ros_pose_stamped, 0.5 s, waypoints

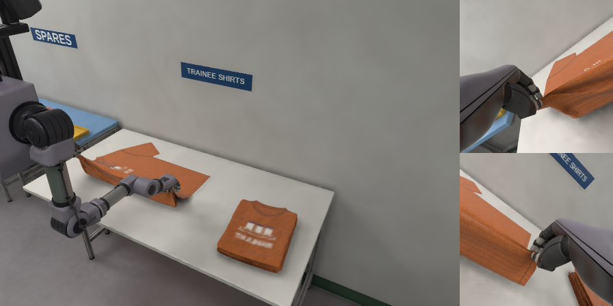R 498 -258 921, 38 -1 -92, 92 0 38, 0, tips 14 45 121, 22 60 126, 5 60 125, -11 53 122, -30 54 109. L 503 365 922, 38 0 -92, -92 0 -38, 0, tips 16 -44 122, 21 -58 125, 5 -59 125, -11 -54 121, -30 -55 109. Base. Camera -467 -1044 1900, 76 37 -53, 45 -89 2
right_pose: {position: {x: 0.4984, y: -0.2583, z: 0.9210}, orientation: {x: 0.695, y: 0.692, z: 0.137, w: 0.140}}
right_gripper: {position: 0.0000}
right_thumb: {thumb_x: 0.0141, thumb_y: 0.0452, thumb_z: 0.1212}
right_index: {index_x: 0.0216, index_y: 0.0603, index_z: 0.1257}
right_middle: {middle_x: 0.0050, middle_y: 0.0596, middle_z: 0.1254}
right_ring: {ring_x: -0.0112, ring_y: 0.0526, ring_z: 0.1220}
right_little: {little_x: -0.0296, little_y: 0.0543, little_z: 0.1094}
left_pose: {position: {x: 0.5027, y: 0.3646, z: 0.9221}, orientation: {x: -0.692, y: 0.695, z: -0.138, w: 0.137}}
left_gripper: {position: 0.0000}
left_thumb: {thumb_x: 0.0156, thumb_y: -0.0439, thumb_z: 0.1217}
left_index: {index_x: 0.0214, index_y: -0.0580, index_z: 0.1246}
left_middle: {middle_x: 0.0050, middle_y: -0.0589, middle_z: 0.1246}
left_ring: {ring_x: -0.0114, ring_y: -0.0537, ring_z: 0.1214}
left_little: {little_x: -0.0298, little_y: -0.0551, little_z: 0.1094}
base: {forward: 0.0000, left: 0.0000, turn_left: 0.000}

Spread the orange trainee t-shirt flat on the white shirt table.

right_pose: {position: {x: 0.4673, y: -0.2585, z: 0.8964}, orientation: {x: 0.697, y: 0.689, z: 0.138, w: 0.143}}
right_thumb: {thumb_x: 0.0183, thumb_y: 0.0643, thumb_z: 0.1108}
right_index: {index_x: 0.0206, index_y: 0.0419, index_z: 0.1183}
right_middle: {middle_x: 0.0050, middle_y: 0.0511, middle_z: 0.1211}
right_ring: {ring_x: -0.0114, ring_y: 0.0528, ring_z: 0.1219}
right_little: {little_x: -0.0298, little_y: 0.0542, little_z: 0.1094}
left_pose: {position: {x: 0.4716, y: 0.3652, z: 0.8970}, orientation: {x: -0.693, y: 0.695, z: -0.137, w: 0.135}}
left_thumb: {thumb_x: 0.0186, thumb_y: -0.0656, thumb_z: 0.1106}
left_index: {index_x: 0.0204, index_y: -0.0428, index_z: 0.1183}
left_middle: {middle_x: 0.0050, middle_y: -0.0522, middle_z: 0.1220}
left_ring: {ring_x: -0.0115, ring_y: -0.0536, ring_z: 0.1212}
left_little: {little_x: -0.0301, little_y: -0.0559, little_z: 0.1094}
base: {forward: 0.0001, left: 0.0000, turn_left: 0.000}
